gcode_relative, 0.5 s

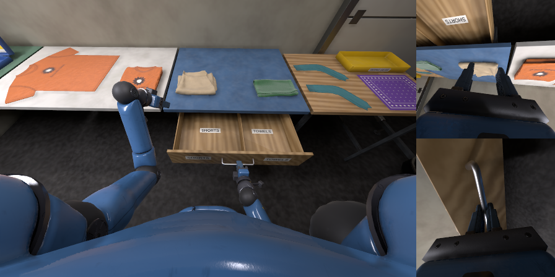R 407 -176 699, 88 -2 -48, -48 1 -88, 12. L 614 225 967, 60 -23 -77, 36 93 0, 50. Base. Head 0 57. Camera 102 -1 1448, 54 0 -84, 0 -100 0

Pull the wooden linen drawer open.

T1 G91 G1 X-12.7 Y0.2 Z0.0 A0.2 B-0.3 C-0.1 S0.2
